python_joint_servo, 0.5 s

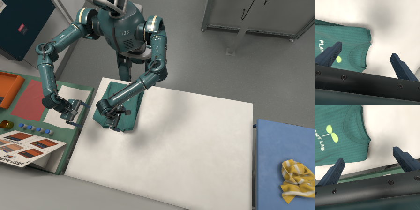R joints 102 20 -102 57 -64 79 -54, 600 -99 1046, 1 27 -96, 100 -2 1, 110. L joints 104 18 -104 63 102 -91 -48, 575 132 1048, 0 9 -100, 100 -2 0, 110. Torso joints 416. Base. Camera 737 437 1886, -33 -14 -93, -23 97 -6
right.servo_j([1.772, 0.344, -1.787, 0.995, -1.120, 1.385, -0.948])
right.gripper.move(0.110)
left.servo_j([1.816, 0.311, -1.809, 1.099, 1.787, -1.592, -0.839])
left.gripper.move(0.110)
torso.move(0.416)
base.move(0.000, 0.000, 0.000)

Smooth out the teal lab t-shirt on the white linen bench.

right.servo_j([1.757, 0.357, -1.811, 1.043, -1.154, 1.355, -0.923])
right.gripper.move(0.070)
left.servo_j([1.784, 0.323, -1.810, 1.117, 1.771, -1.562, -0.831])
left.gripper.move(0.067)
